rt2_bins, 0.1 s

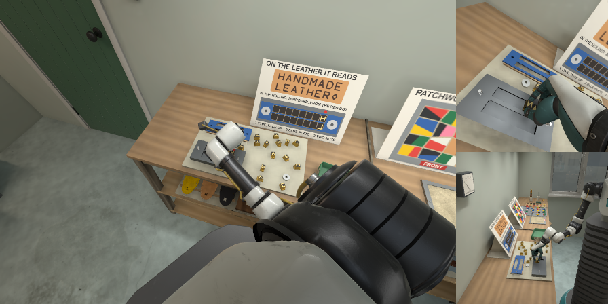R 444 -347 57, 10 19 -98, 54 -83 -11, 6, tips 15 31 124, 16 60 126, 6 43 70, -10 41 63, -21 40 57. Base. Head -38 55. Camera 47 -49 739, 45 -36 -82, -62 -78 0

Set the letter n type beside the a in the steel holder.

0 128 128 127 128 128 128 255 128 128 128 128 128 127 128 128 128 128 128 128 128 128 128 128 128 128 128 128
